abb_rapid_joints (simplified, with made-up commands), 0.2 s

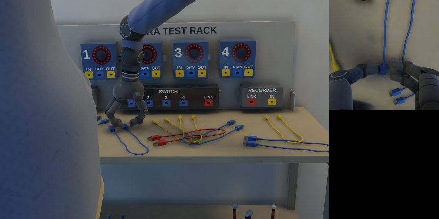R joints 96 35 -124 92 -50 5 37, 836 -215 817, 8 14 -99, -34 93 10, 26, tips 0 -25 159, 15 23 160, -15 24 160. Torso joints 751. Camera -501 -284 1294, 95 -5 -30, -6 -100 -3
MoveAbsJ [96.5,34.8,-124.3,91.6,-50.2,4.6,37.4], v10, fine, tool0;
g_MoveTo 26.3;
Set_thumb [0.0,-25.4,158.7];
Set_index [15.2,23.1,160.3];
Set_middle [-15.2,23.7,159.9];
Set_torso [750.6];

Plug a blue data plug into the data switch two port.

MoveAbsJ [96.1,34.7,-124.3,91.3,-50.0,4.5,37.3], v30, fine, tool0;
g_MoveTo 26.5;
Set_thumb [0.0,-26.1,158.4];
Set_index [15.2,23.0,160.3];
Set_middle [-15.2,23.5,159.9];
